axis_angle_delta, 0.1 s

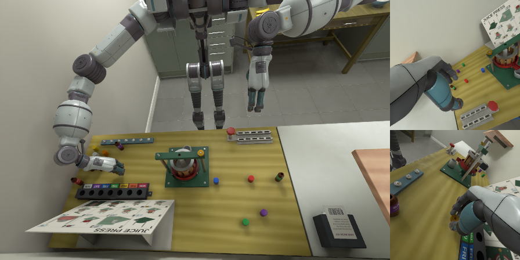R 711 -483 49, 0 0 -100, 7 100 0, 17, tips 21 40 152, 33 76 154, 9 77 154. L 549 206 352, 1 0 -100, -100 1 -1, 59, tips 21 -18 153, 34 -98 155, 9 -98 155. Base. Camera 1045 54 899, -55 -12 -82, -2 99 -13

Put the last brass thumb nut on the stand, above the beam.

right position: -0.1 0.0 3.7; rotation: 0.44 0.89 0.06 0.2; gripper: 0.2; thumb: 0.1 2.3 -0.8; index: -0.2 -1.1 -0.4; middle: -0.1 -1.3 -0.6
left position: -0.1 0.0 -0.1; rotation: 0.00 1.00 0.05 0.1; gripper: 5.9; thumb: 0.0 0.0 0.0; index: 0.0 0.0 0.0; middle: 0.0 0.1 0.0
base: 0.0 0.0 0.0
